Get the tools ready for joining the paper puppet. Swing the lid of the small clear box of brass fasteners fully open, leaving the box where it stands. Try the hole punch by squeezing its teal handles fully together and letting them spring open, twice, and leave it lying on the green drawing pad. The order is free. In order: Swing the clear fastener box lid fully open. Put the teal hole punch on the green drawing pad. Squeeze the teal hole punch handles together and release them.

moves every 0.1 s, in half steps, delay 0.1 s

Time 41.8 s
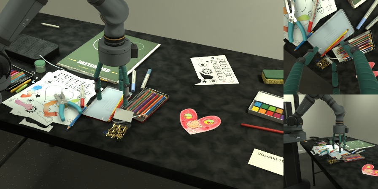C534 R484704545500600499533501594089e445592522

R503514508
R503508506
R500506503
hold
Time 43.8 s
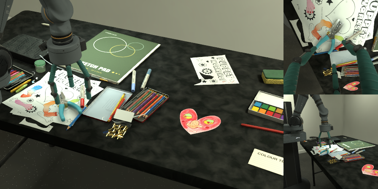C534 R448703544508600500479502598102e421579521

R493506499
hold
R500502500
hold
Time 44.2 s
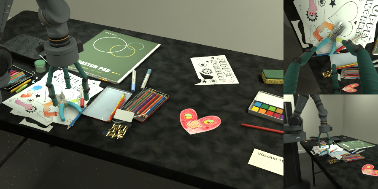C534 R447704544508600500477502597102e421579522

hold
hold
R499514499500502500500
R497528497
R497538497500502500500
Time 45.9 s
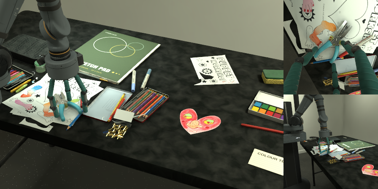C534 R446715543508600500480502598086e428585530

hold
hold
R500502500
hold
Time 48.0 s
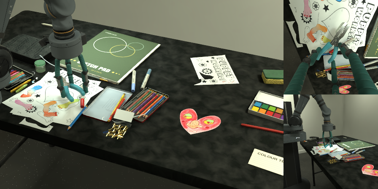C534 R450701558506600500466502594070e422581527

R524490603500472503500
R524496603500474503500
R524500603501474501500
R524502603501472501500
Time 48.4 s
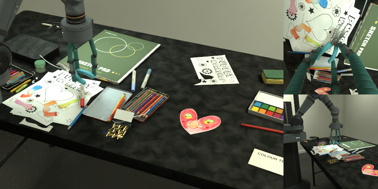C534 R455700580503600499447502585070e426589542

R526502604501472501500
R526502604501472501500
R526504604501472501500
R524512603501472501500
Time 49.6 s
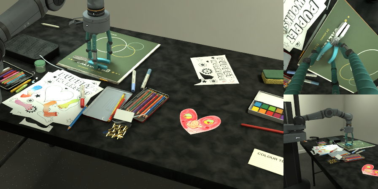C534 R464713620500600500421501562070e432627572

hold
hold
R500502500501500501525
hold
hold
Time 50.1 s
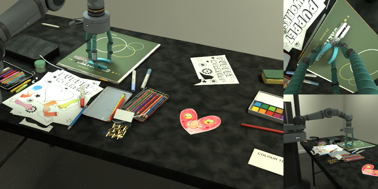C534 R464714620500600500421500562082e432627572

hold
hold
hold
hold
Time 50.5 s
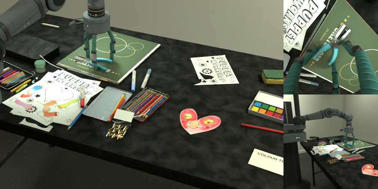C534 R464714621500600500421500562095e432627572

hold
R500500500500500500463
hold
hold
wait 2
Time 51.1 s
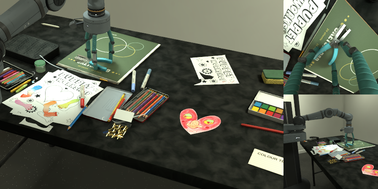C534 R464713620500600500421500562080e432627572

hold
hold
hold
hold
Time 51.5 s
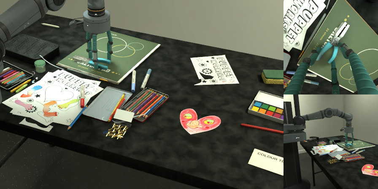C534 R464713620500600500421500562070e432626572

hold
R497504500499500501527
hold
hold
hold
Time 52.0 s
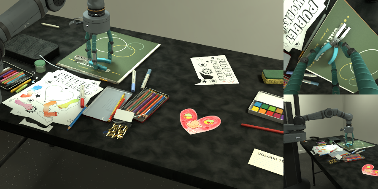C534 R463714621500600500421500562086e432627572

hold
hold
hold
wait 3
R500482500
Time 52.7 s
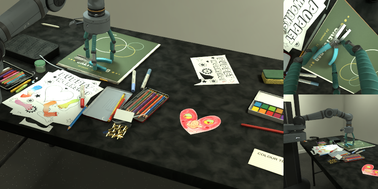C534 R463714620500600500421500562098e432627572

R500460500
R497438494
R491426489
R481424476
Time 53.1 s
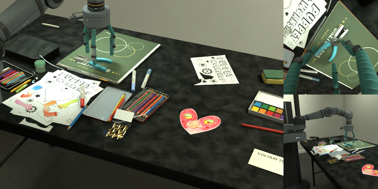C534 R463704620500600500421500562098e431620570

R469432465
R468446464
R474464470
R485484483
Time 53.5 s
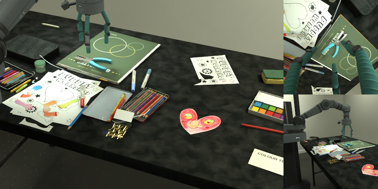C534 R457690613500600501422500562098e427605562

R494496495
hold
R500500500
hold
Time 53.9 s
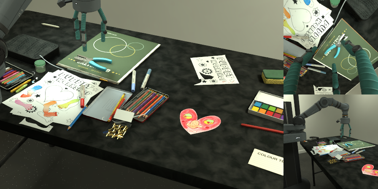C534 R456689612500600500421500562098e426604562

hold
hold
hold
hold
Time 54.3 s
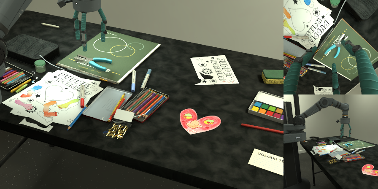C534 R456689612500600500421500562098e426604562

hold
hold
hold
hold
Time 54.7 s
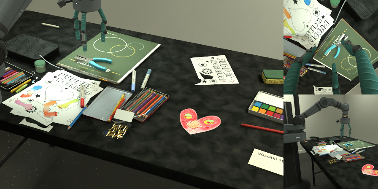C534 R456689612500600500421500562098e426604562

done
